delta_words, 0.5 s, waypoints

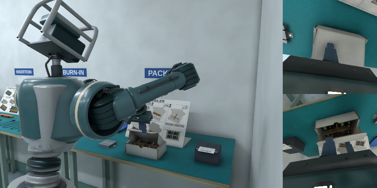R 13 332 1015, 20 90 39, -89 1 45, 0. L 0 383 1153, 3 100 0, 89 -3 -45, 0. Base. Camera 493, 0 14 99, 100 1 0

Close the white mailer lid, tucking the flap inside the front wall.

R right 1 down 19 near 1 tipaway 13 tipright 7 L left 1 down 3 near 1 tipaway 0 open 1 B500500500
